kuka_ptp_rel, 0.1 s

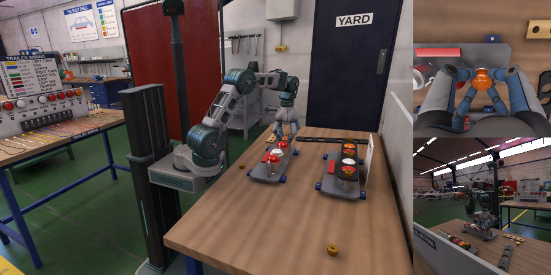R joints 30 -93 33 73 0 74 18, 415 325 91, 0 0 -100, 71 70 0, 38, tips 0 -28 156, 28 0 157, 0 29 157, -28 0 157. Torso joints 537. Base. Camera 642 -802 524, -48 80 -35, 87 49 -7

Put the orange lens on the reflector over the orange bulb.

GRIP(23.0)
SET_thumb({thumb_x 0.0, thumb_y -3.6, thumb_z 1.1})
SET_index({index_x 6.3, index_y 0.0, index_z 2.9})
SET_middle({middle_x 0.0, middle_y 6.3, middle_z 2.7})
SET_ring({ring_x -6.3, ring_y 0.0, ring_z 2.9})
